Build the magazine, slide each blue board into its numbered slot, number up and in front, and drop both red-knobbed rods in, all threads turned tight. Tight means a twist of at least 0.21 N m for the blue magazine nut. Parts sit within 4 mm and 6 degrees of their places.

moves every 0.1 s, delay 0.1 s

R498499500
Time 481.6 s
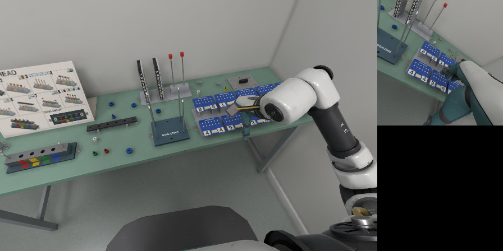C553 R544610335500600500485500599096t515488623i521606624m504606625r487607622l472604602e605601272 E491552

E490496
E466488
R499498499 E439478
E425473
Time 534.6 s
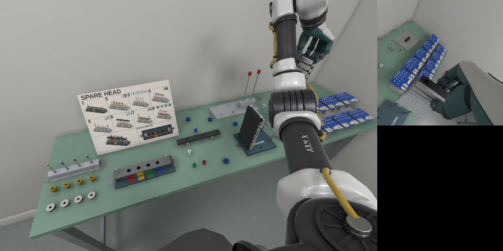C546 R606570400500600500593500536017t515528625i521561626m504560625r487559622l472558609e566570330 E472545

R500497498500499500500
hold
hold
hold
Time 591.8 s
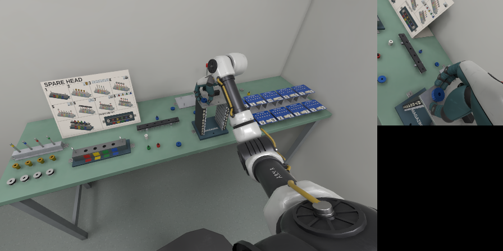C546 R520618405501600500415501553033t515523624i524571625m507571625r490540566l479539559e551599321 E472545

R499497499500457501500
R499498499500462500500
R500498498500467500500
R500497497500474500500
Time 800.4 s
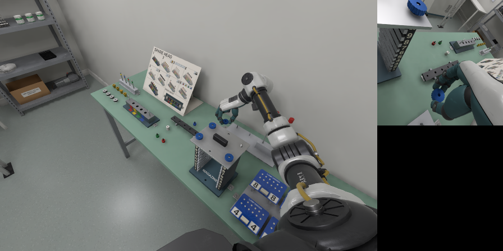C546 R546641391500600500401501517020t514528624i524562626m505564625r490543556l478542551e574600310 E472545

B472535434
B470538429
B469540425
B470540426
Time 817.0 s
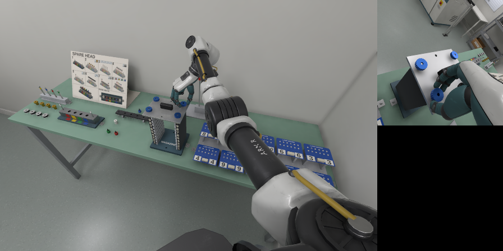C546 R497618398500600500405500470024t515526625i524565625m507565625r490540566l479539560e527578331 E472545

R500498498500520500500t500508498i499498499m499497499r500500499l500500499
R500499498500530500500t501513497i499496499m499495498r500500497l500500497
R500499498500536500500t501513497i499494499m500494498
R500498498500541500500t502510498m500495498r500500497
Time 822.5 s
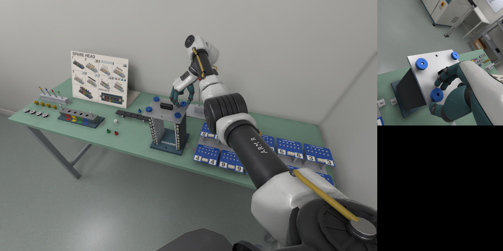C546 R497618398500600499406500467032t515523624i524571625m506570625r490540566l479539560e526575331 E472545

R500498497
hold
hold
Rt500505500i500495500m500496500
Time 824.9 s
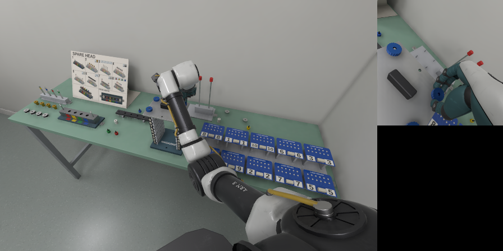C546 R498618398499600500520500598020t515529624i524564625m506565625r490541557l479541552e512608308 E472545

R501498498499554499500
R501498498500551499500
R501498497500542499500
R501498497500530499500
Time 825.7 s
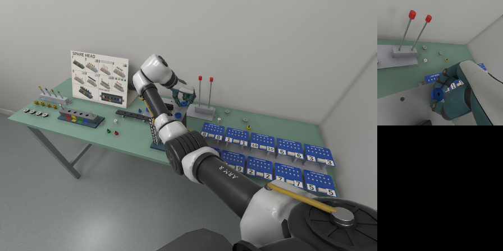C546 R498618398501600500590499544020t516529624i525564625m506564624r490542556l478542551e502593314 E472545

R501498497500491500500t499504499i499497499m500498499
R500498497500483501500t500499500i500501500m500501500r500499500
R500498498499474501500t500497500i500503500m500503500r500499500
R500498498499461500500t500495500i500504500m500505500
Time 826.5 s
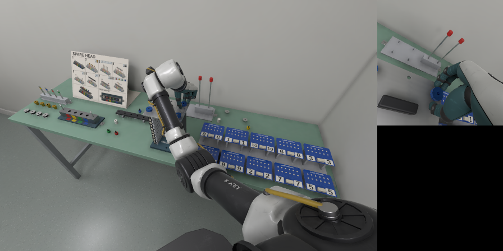C546 R498618398500600499531501595031t516524624i524569625m506570625r490542556l478542551e513609308 E472545

R500498499501447500500m500501501r500499506l500498505
R500498498500447500500t499499500i499501500r500499504l500499504
R500498498500447500500r500500503l501498504
R499498498500447501500r500500502l501500504
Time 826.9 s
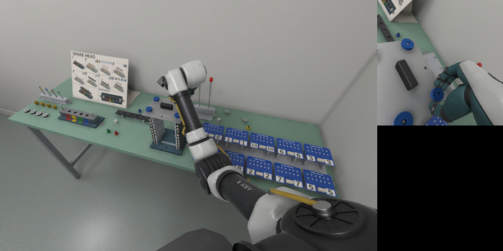C546 R498618398501600500460500592033t516523624i524571625m506571625r490540561l478540555e527610312 E472545

R500497499500447501500l501500504
R500498499499447501500r500500502
R500498499499448500500r500500502
R500498498500451501500r500500502
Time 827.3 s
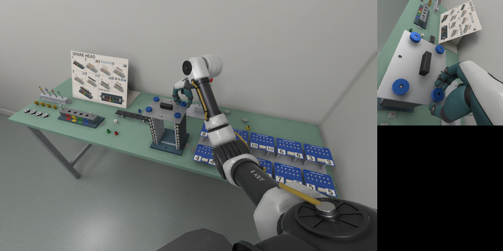C546 R497618398501600500409501542033t516523624i524571625m506571625r490540564l479539559e534600321 E472545

R500497498500455501500r500500502
R500497498500461500500
R499497499500467500500
R499498498500475500500
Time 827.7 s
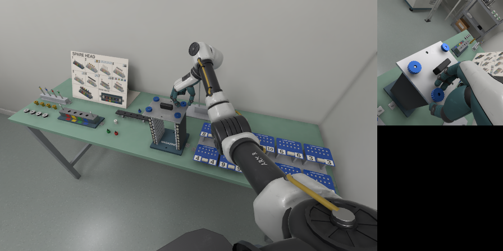C546 R497618398500600500401500484033t516523624i524571625m506571625r490540566l479539560e529583329 E472545

R500497497500486500500
R500498497
hold
hold
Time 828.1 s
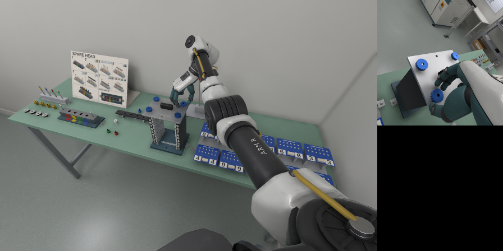C546 R498618398500600499406500467033t516523624i524571625m506571625r490540566l479539560e527575331 E472545

Rt499501500i500498500m500497500
R499498497501501500500t499504500i500495500m500495500
Ri500495500m500495500
R500499497500502500500t500504500i500495500m500495500
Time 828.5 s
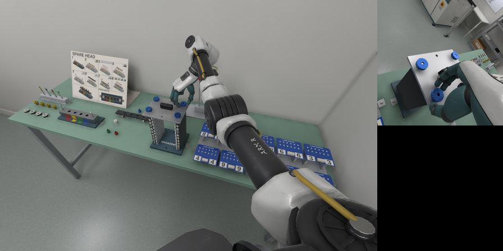C546 R497618398500600500405500467028t515525624i524568625m506567626r490540566l479539560e527577331 E472545

Rt500504500i500495500m500495500
R500498498500503500500t500499500i500495500m500494500
R500498498500511500500i500497500m500500499
R500499498500522500500t501505499i500498499m500497498
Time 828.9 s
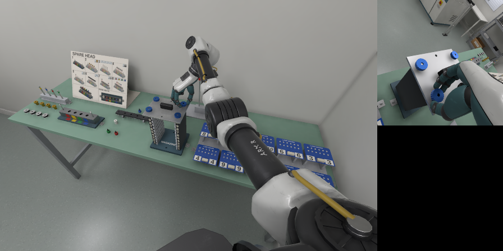C546 R497618398500600500404500471023t515525624i524563626m506564626r490540566l479539560e528581330 E472545

R501499498500532500500t501513497i499496498m500495497r500500497l500500498
R501498498500537500500t502516496i499494497m500492497
R500498498500542500500t502513497i499493498l501500497
R500498498500547500500m500491497r500500497
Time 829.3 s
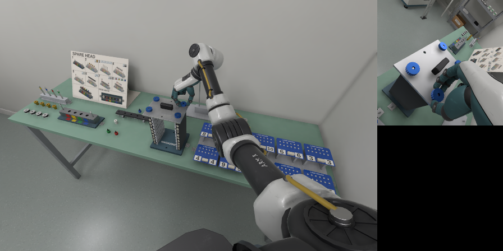C546 R497618398500600500401500514021t514528624i524563625m506565626r490540563l479539558e535598323 E472545

R499498498500552500500l501501498
R500498498500554500500r500500497l500500498
R500498498500554500500r500500497l500500498
R500498498500554499500
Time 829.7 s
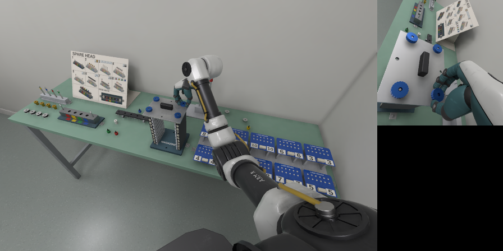C546 R497618398499600500434500575021t515528624i524563625m506565626r491540561l479540555e530610313 E472545

R500498498500554499500m500490496r499501497l500501498
R500498498500553499500
R500498498499554499500
R500498497499554499500r500501499l500501498
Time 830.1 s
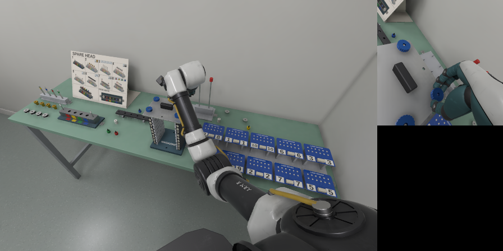C546 R498618398499600500501500600021t515528624i525564625m507564626r490541558l479541553e516610308 E472545

R499498497499554499500
R499498497499554498500
R499498498499551498500t500512497r500501499
R499498498500542499500
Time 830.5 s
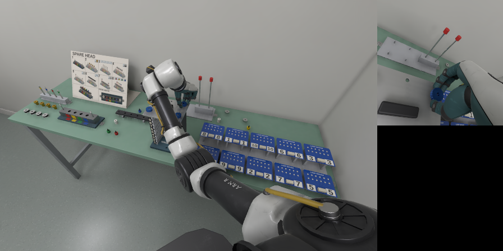C546 R498618398499600500568500573021t516528624i525564625m507564625r490541557l478541551e505600311 E472545

R500497497500530499500
R500497497500516499500
hold
hold
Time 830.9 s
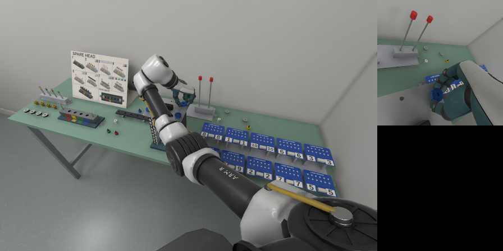C546 R498618398501600501590499544021t515527624i524563625m507563625r490542556l478541551e502593314 E472545

R499498497499495500500t500511497i498494498m499494498r500501500
R499498497499490500500t500504499i499497499m500497499
R499498497500482500500t500499500i500501500m500501500r500499500
R499498497500474500500t499497500i500502500m501503500r500499500
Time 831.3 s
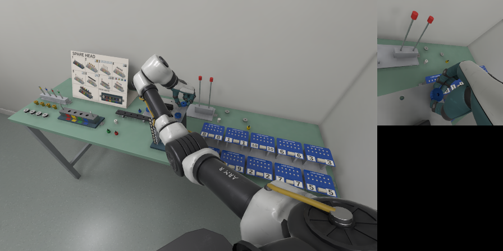C546 R498618398501600500586499551022t516527624i524564625m506564625r490543556l478541551e503597312 E472545

R499498498500462501500t499495500i500504500m500505500
R499498499500453500500t499495500i500506500m500507500r500500503l500500502
R500499499500448500500t500498500i499505499r500499504l500499503
R500498499500447500500i499503500m500502500l501498506
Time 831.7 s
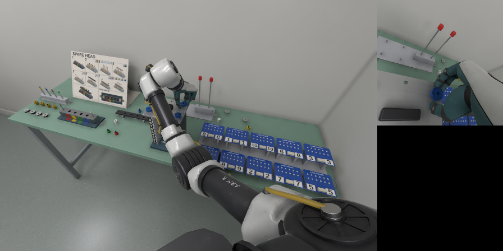C546 R498618398500600500548500588032t515522624i524570626m507570626r490541558l478541552e510607308 E472545

R500498499500447500500r500499506
R500498499501447500500i500499500l500500503
R500498498501447500500r500500504l500500502
R500498498500447500500l500500502
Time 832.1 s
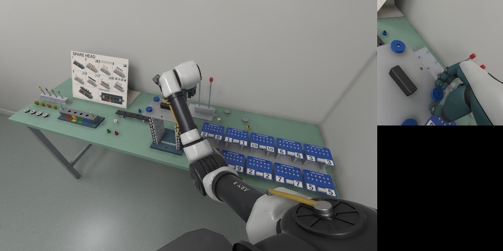C546 R498618398500600500477500597033t515523624i523571625m507571625r490540564l479540557e524611310 E472545

R499497498499447500500r500500502
R499497499499447501500
R500498499499447501500
R500498499500448501500
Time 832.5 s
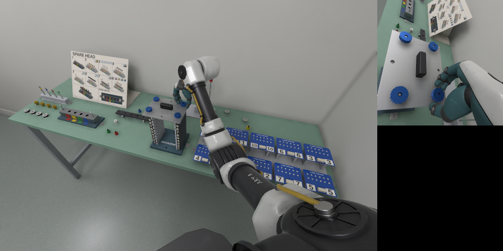C546 R497618398501600500418501557033t515523624i524571625m507571625r490540566l479540559e534604319 E472545

R500497499500451501500
R500497498500455501500
R500498498500461500500
R499498498500467500500
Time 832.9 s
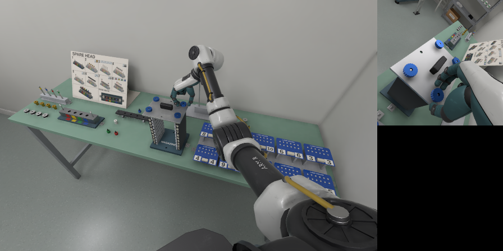C546 R497618398500600500400500495033t515523624i524571625m507571625r490540566l479540559e531588328 E472545

R499498498500476500500
R500497498500486500500
hold
hold
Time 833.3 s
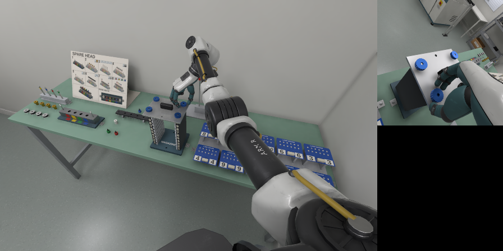C546 R497618398500600499406499467033t515523624i524571625m507571625r490540566l479540559e527575331 E472545

R500498497
hold
hold
Rt500502500i500498500m500497500
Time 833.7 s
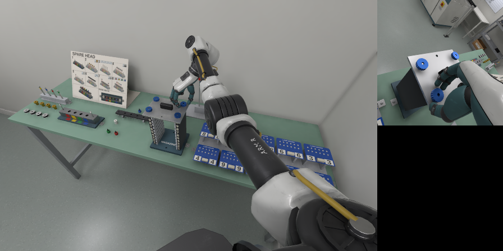C546 R497618398500600499406500467033t515523624i524571625m507571625r490540566l479540559e526576331 E472545

R500498497501501500500t500504500i500496500m500494500
Rt500504500i500496500
R500499498500501500500t500504500i500496500m500494500
R500498498500501500500t500504500i500496500m500499500
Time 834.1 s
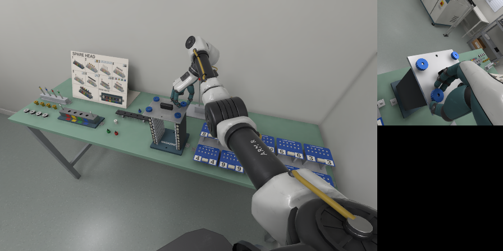C546 R497618398500600500405500468025t515526624i524567625m507566626r490540566l479540559e527577331 E472545

R499498498500503500500t499499500i500496500
R500498498500512500500i500495500
R500498498500522500500t500503500i500499500m499496499
R500499497500531500500t500509498i499497499m499494498r500500498l500500499
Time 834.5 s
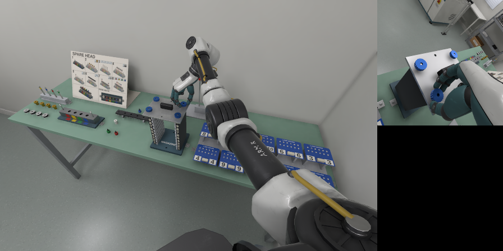C546 R497618398500600500402500478024t515525624i524564626m507566626r490540566l479540559e530585329 E472545

R500498498500537500500t501514497i499495498m499492497r500500497l500500497
R500498498500542500500t502515496i499494498m500492497l501500497
R500498498500547500500i499493498m500491497r500500497
R499498498500552500500r500500497l501501498
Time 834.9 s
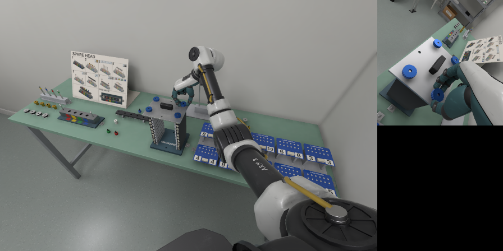C546 R497618398500600500405500530021t514529624i524564625m506565626r491540563l479540556e535601320 E472545

R499498498500553500500l500500498
R500498498500554500500r500500497l500500498
R500498498500553500500l500500498
R500498498500554499500r499500497l500501498
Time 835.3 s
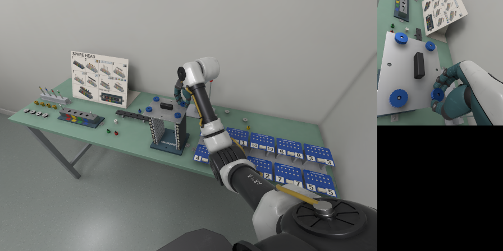C546 R497618398499600500449500586021t515529624i524564625m506565626r491540560l479540554e527611311 E472545

R500498498499554499500
R500498498499554499500
R500498498499554499500m500490496r500501498l500501498
R500498498499554498500
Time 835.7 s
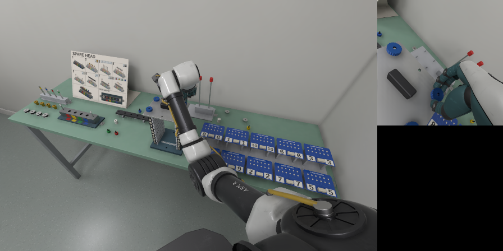C546 R498618398499600500520500598021t516529624i524564625m506564626r490540558l478541552e512609308 E472545

R500498498499554498500
R500498497500551499500t499513497m499491497r500502499
R500498497500542499500
R500498497500530499500
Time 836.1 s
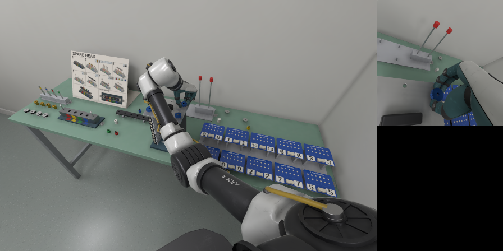C546 R498618398500600501579500562021t516528624i524564625m506564625r490542556l478542551e504597312 E472545

hold
R500498497500505500500
hold
hold
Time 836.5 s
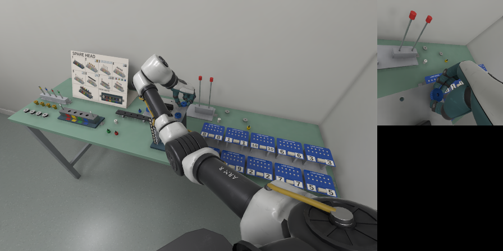C546 R498618398501600501590499544021t516528625i524563625m506563626r490542556l478542551e502594314 E472545

R499498497499495500500t499513496i499494498m500494497
R499498497499490500500t500505499i500498499m500497499
R500498497499482500500t500499500i500501500m500501500
R500498497499474501500t500497500i500503500m500503500
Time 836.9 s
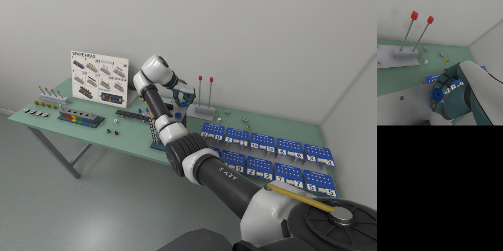C546 R498618398501600500586499551021t517528625i524564625m506564626r490542556l478542551e503596312 E472545

R499498498500462501500t499495500i500504500m500505500
R499498499500453500500t499494500i499505500m500507500r500500503l500499503
R499499499500448500500t499497500i499504500r500499504
R500499499500447500500m500503500r500498507l501498506
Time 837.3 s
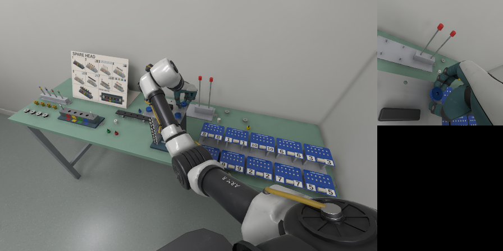C546 R498618398500600500547500588033t516522625i524570625m506570626r490542557l478541552e510607308 E472545

R500498499501447500500t499501500l500499504
R499498499501446500500r500500504l500500503
R499498499500447501500i500499500r500500502l500500502
R499498498500447501500r500500502
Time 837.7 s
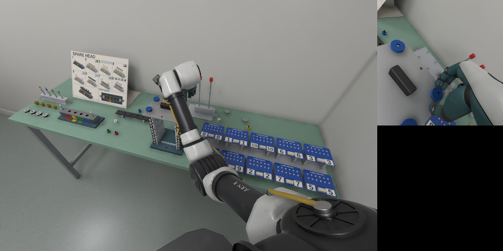C546 R498618398501600500477500597034t515522625i523571626m506571626r490541563l478540557e524611310 E472545

R500497498500447501500
R500497498500446500500r500500502l500500501
R500498499499447500500
R499498499499448501500
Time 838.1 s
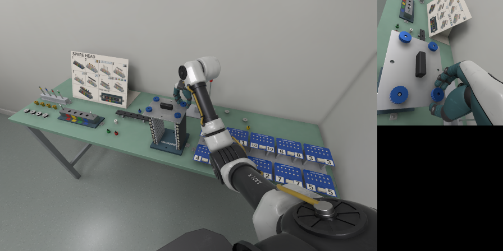C546 R497618398501600500418501557033t515522625i523570625m506571626r490541566l478540558e534604319 E472545

R499498499500451501500
R500497498500455501500l501499501
R500497498500461500500
R499497498500467500500
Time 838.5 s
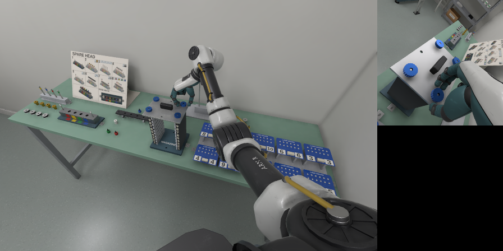C546 R497618398500600500400500495033t515522625i523570625m506571626r490541566l479539559e531587328 E472545

R499498498500475500500
R500498497501486500500
R500498497
R501499497500499500500
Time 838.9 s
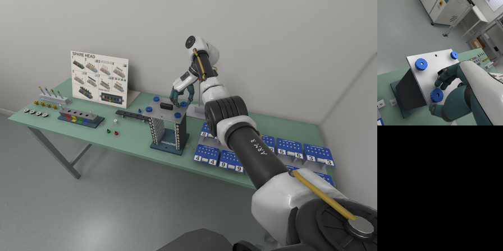C546 R497618398500600500406500467033t515522625i523570625m506571626r490541566l479539560e527577331 E472545

R500497498500500500500
Rt500504500i500497500m500497500
Rt500506500i500495500m500494500
R500499497500501500500t500506500i500495500
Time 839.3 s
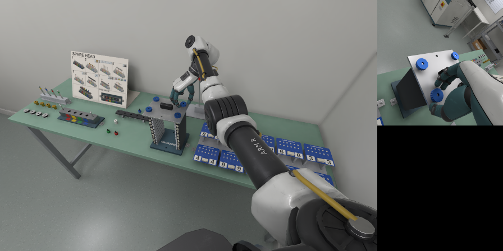C546 R497618398500600500406500467030t515524625i523569626m506570626r490541566l479539560e526576331 E472545

Rt500506500i500495500m500494500
R500499497500501500500t500500499i500495500m500494500
R500498498500501500500i500494500m500499500
R500498498500502500500t501507498i500498499m500497498r500500499
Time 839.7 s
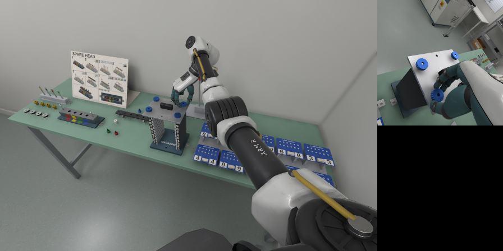C546 R497618398500600500405500468023t515526625i524564626m506565626r490541566l479539560e527577331 E472545

R501498498500509500500t501514497i499497498m500496497r500500497l500500498
R501499498500519499500t502516497i499496498m500494497l501500497
R500498498500529500500t501512498r500500497
R499498498500536500500r500500497l501501497
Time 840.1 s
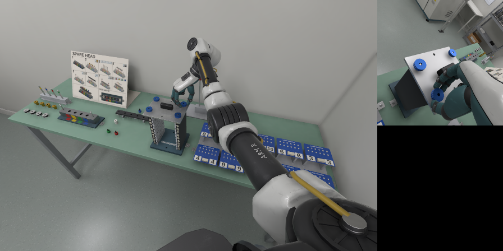C546 R498618398500600500401500485021t515529624i524564625m506565625r490541564l479539558e531588327 E472545

R499498498500540500500t502513496i499493498m500492497
R499498498500546500500t502514496i499492498m500491497r500500497l500500498
R499498498500551500500r500500497l500500498
R499498498500553500500m499491497l500500498
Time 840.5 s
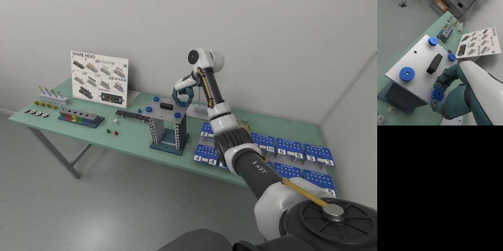C546 R497618398500600500409500542021t514529624i524564625m507566625r490541561l479539555e535604318 E472545

R500498498500553500500r500501497l500501498
R500498498500553500500
R500498498500554499500
R500498498500555499500r499501498l500501499
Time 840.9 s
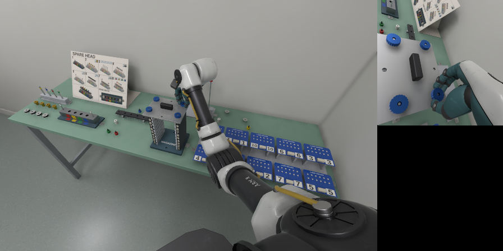C546 R497618398499600500460500592020t514529624i524564626m506565626r491541558l479540553e524611310 E472545

R500498498500554499500
R501498498500554499500
R501498498499554499500
R500498498499554499500
